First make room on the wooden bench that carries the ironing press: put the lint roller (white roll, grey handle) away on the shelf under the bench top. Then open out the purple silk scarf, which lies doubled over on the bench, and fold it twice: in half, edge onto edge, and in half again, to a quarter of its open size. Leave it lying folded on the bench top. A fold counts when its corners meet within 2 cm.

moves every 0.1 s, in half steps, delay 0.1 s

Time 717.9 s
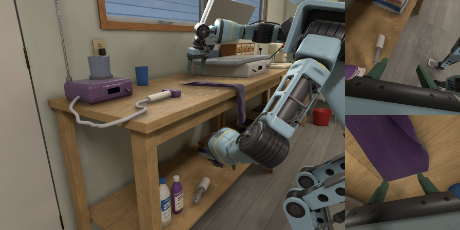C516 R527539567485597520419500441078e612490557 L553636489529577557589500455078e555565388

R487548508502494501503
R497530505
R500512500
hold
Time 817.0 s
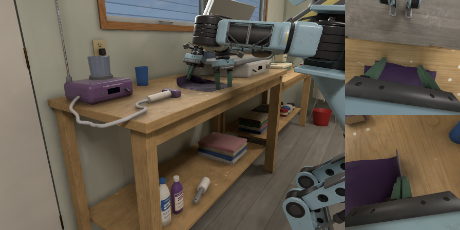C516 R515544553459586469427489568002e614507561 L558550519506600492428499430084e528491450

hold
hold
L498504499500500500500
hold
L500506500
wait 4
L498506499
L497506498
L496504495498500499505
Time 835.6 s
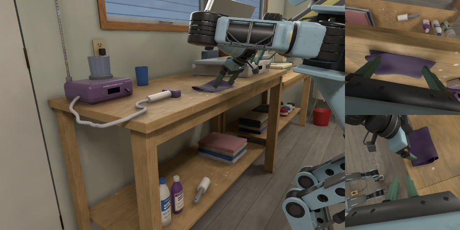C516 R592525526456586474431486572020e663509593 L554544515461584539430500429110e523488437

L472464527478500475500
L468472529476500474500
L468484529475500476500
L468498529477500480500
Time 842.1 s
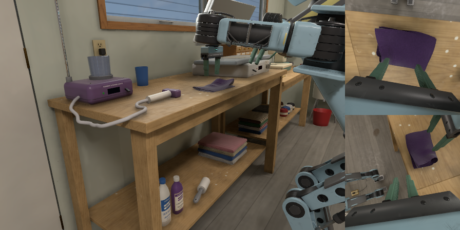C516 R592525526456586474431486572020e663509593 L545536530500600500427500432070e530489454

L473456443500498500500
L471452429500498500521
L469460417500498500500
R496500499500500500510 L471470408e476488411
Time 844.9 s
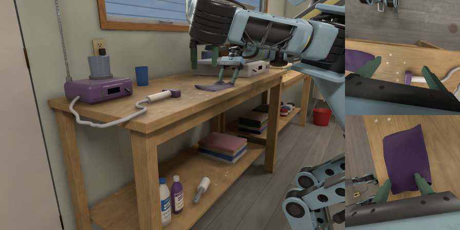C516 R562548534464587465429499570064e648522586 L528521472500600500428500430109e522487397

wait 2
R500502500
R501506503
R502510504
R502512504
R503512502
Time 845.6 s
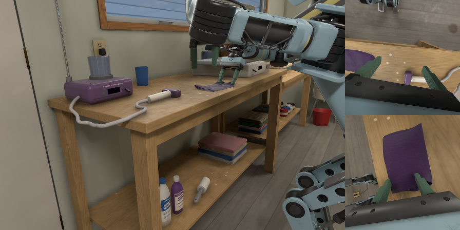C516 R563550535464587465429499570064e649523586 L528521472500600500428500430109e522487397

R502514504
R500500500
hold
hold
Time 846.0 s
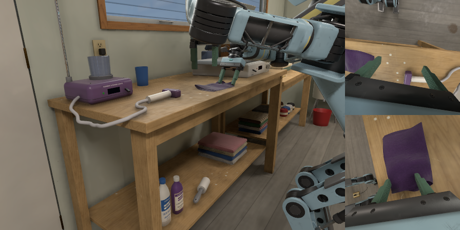C516 R563549535464586465429499570064e649523586 L528521472500600500428500430109e522487397

hold
hold
hold
R502480501
R505458503498502499500
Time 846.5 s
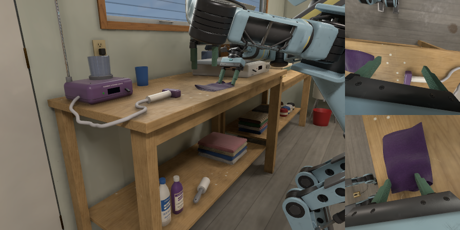C516 R563549535465587465429500570064e649523586 L528521472500600500428500430109e522487397

R518440510497504501500
R535438516497506501500
R559456523496512502500
R577482528496516502494
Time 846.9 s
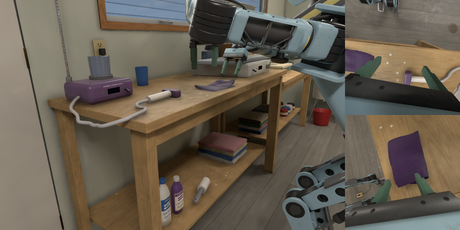C516 R570537538462586465433500574064e655517590 L528521472500600500428500430109e522487397

R586502527495518504500
R585514524497516505494
R580520520497516505500
R573520518497514505494
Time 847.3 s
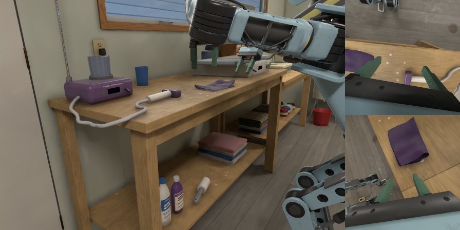C516 R586538543455584468442500581054e672519594 L528521472500600500428500430109e522487397

R559518513496510502500
R541514511497508501494
R521508505
hold
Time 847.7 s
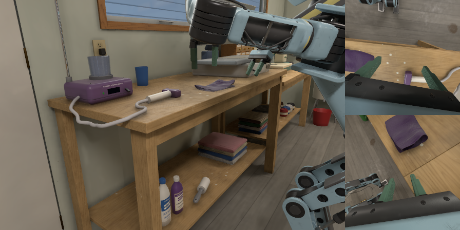C516 R598541546451582470449501586042e691519594 L528521472500600500428500430109e522487397

R500500500500500500500
hold
R500502500500500500508 L502500504500500500492
R495502497500498500500 L510506521
R490504491500494500524 L518514541500500500484
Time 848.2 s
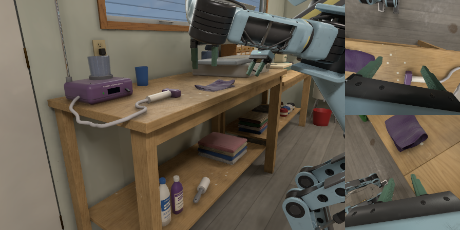C516 R598542546451582470449501586050e691519594 L529521473500600500428500430101e522487398

R486504485499492502500 L528522562
R482506480499492502524e473500501 L534526578500498500484
R481506478500490500500e470504501 L538528586
R480506477501488503522e471510500 L539530589500498500485
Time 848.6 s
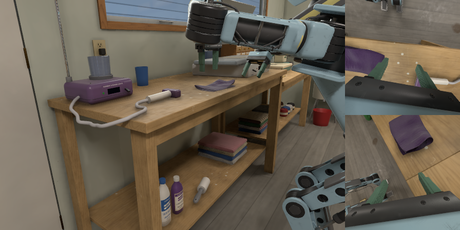C516 R594543541453582466443501582088e685520594 L536527490500600500429500430072e520487415

R479508478501488503500 L539534589
R477510480500488500508 L537540585500500500496e511508587
R472512484500486500500 L527552574e511516573
R470518487499486502500 L517562560502500501500e508522556
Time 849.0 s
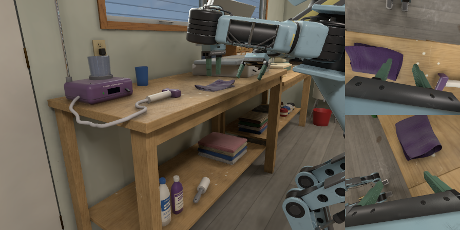C516 R590545538455581463436500577110e680522594 L543534506500600499429500429055e521488430

R475518490499486502500 L510558543
R482512495500490500500 L505544528
R489506498 L501524513
R496502499500498500500
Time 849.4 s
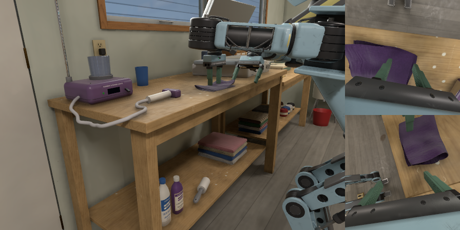C516 R585548536458581458430500571110e673525592 L545546515500600500429500429055e523494440

L500500500
hold
L500500500
hold
L500502500
L500506500
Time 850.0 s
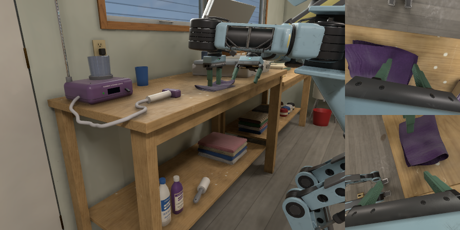C516 R584548536459581458429500571110e673525592 L545546515500600500429500429055e523494440

L500510500
L500512500
L500512500
L500512500
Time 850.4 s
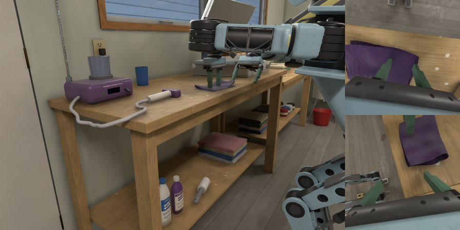C516 R584548536459581458429500571110e673525592 L545548515500600500429500429055e523495440

L498512499
L498512499
L500512500
L500500500
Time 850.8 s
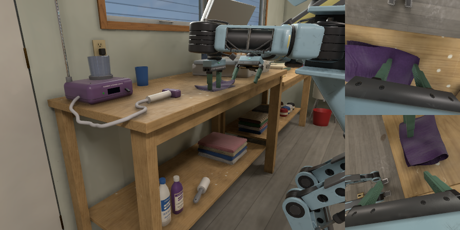C516 R585548536458581458429500571110e673525592 L545550515500600500429500429055e523496440

hold
hold
hold
hold
hold
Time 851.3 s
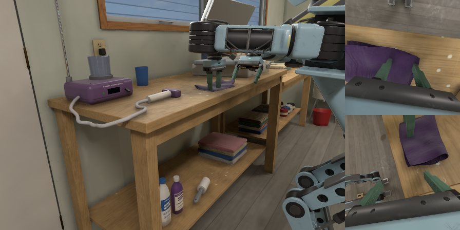C516 R585548536459581458429500571110e673525592 L545550515500600500429500429055e523496440

R491504484
R484508470 L500502500
R481506468
R481502475
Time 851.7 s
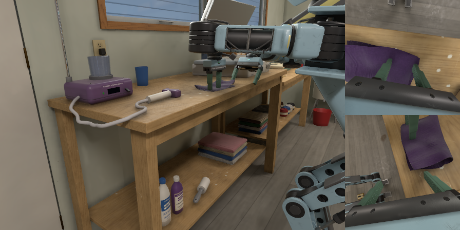C516 R582549532459581458429500571110e670526592 L545550515500600500429500429055e523496440

R482498483
R482496490
R481496499
R483498508
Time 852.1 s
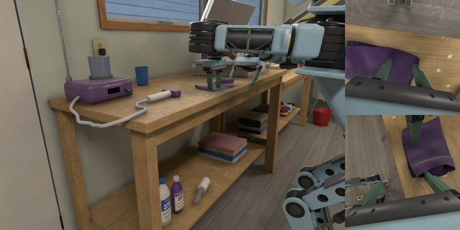C516 R578548529459581458429500571110e664527590 L545550515500600500429500429055e523496440

R484500513
R483500515
R484498513
R484498513
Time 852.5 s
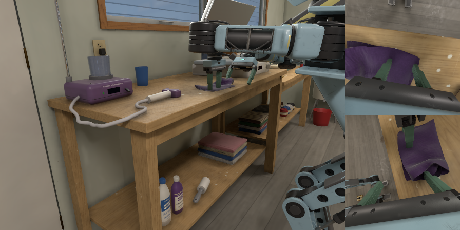C516 R575548531459581458429500571110e662527590 L545550515500600500429500429055e523496440

R485498514
R485498514
R491500510
hold
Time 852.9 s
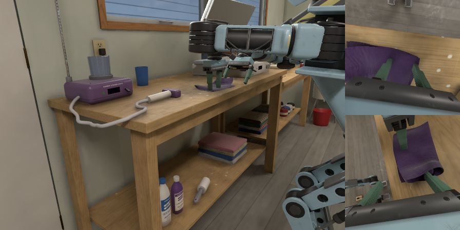C516 R572548534459581458429500571110e660527590 L545550515500600500429500429055e523496440

R500500500
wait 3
R493502503
R488504507503500499500
R486504510
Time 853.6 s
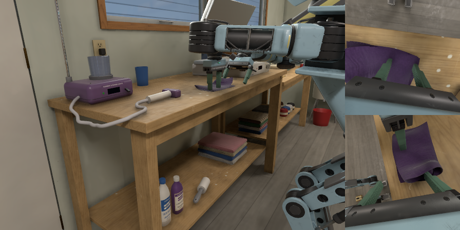C516 R571548534458581458429500571110e660527589 L545550515500600500429500429055e523496440

R487502508
R489502509
R489502509
R489500509
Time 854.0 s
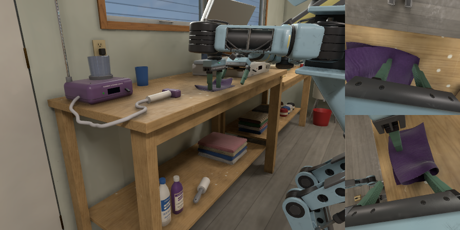C516 R568549537459581459429500571110e658526589 L545550515500600500429500429055e523496440

R492500509
hold
R499500502
hold
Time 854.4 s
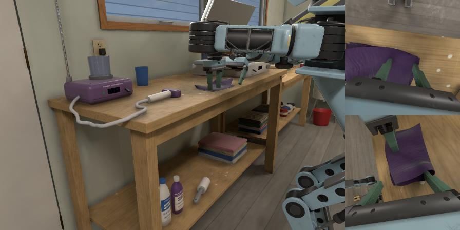C516 R567549538459581459429500571110e657526589 L545550515500600500429500429055e523496440

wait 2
R498504499
R498508499
R500512500
R502512501
R500508500
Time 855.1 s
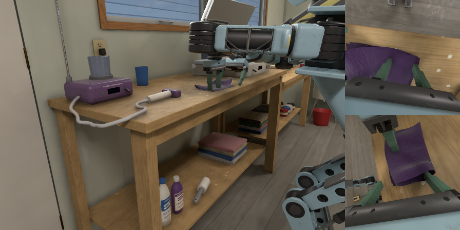C516 R567550538459581459429500571110e657527589 L545550515500600500429500429055e523496440

R500500500 L500500500
hold
hold
hold
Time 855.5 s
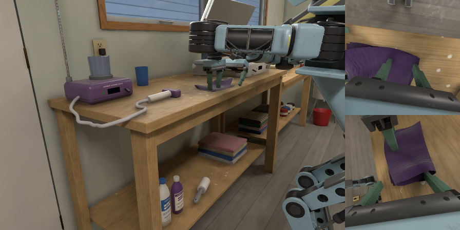C516 R567550538458581459429499571110e657527589 L545550515500600500429500429055e523496440

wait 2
R508498510
R517496518498502499500
R525492520
R533486512
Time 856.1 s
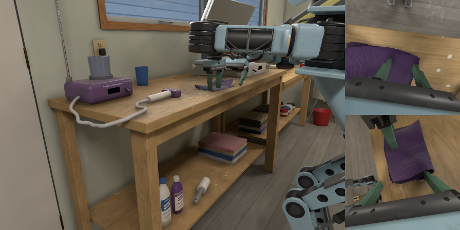C516 R568550540459581459430500571110e660527589 L545550515500600500429500429055e523496440

R537484506
R535486502
R522492500
hold
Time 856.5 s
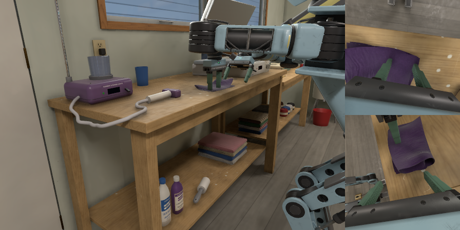C516 R576547542458581459430500571110e667525591 L545550515500600500429500429055e523496440

R500500500
hold
hold
hold
R483482508501496498494
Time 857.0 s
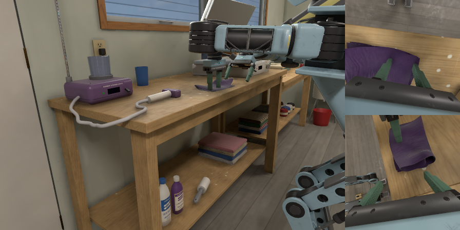C516 R577546542459581459430500571110e667525592 L545550515500600500429500429055e523496440

R463464516502494497500 L500502500
R443456510504492498500
R428460495505492496494 L500504500
R429480469
